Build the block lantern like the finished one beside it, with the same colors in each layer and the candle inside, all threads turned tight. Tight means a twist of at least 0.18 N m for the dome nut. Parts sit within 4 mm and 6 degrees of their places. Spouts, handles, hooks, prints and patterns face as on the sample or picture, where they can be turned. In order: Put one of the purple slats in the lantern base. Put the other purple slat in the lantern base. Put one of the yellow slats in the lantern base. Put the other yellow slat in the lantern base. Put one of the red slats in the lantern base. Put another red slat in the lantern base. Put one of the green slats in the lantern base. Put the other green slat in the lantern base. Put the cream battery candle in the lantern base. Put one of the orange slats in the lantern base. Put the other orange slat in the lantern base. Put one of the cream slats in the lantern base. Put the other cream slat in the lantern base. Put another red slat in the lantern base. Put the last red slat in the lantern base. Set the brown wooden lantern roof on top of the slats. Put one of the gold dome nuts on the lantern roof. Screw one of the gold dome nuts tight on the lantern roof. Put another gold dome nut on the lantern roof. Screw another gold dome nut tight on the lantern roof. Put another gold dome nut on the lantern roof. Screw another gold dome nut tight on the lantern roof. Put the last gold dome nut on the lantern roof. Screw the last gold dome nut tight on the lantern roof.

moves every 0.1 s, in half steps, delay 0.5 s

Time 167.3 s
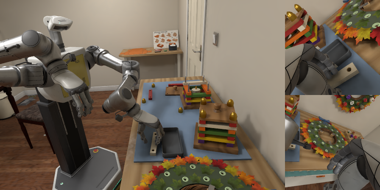C525 R441577389500600500579500439030t515528634i525573635m507574635r489574632e338533376 L498632408501600500401501513031t515472634i525425636m506426635r488425631e476579502

L509492501i500500501
hold
hold
L499498504
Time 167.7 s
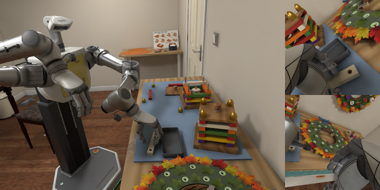C525 R441577389500600500579500439030t515528634i525573635m507574635r489574632e338533376 L498631408500600500401500513031t515472634i525426635m506426636r488425631e476579502

hold
L499494504500506500500
L497488503500510500500
L496488506498516501500
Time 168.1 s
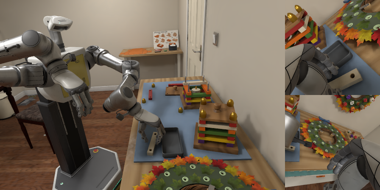C525 R441577389500600500579500439030t515528634i525573635m507574635r489574632e338533376 L499630408500600500401500513031t515472634i525426636m506425636r488425631e476578502

L496494508498518501500
L498506507500512500500
L497514503
L497516503e496502495
L497512503e496500495
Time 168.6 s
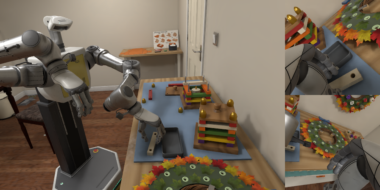C525 R441577389500600500579500439030t515528634i525573635m507574635r489574632e338533376 L499629408500600500402500518031t515472634i525426636m506425636r488425631e478578504

L493506505e496508499
L486502507e497506497
L482498509
L483498506m501501499
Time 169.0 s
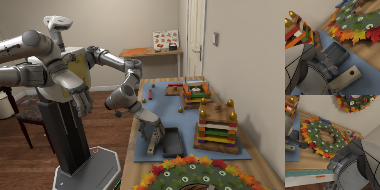C525 R441577389500600500579500439030t515528634i525573635m507574635r489574632e338533376 L499630409500600500403500525031t515472634i525426636m506425636r488425631e479579506

L493494505i499500499
L501490502
L507488502
L507488502
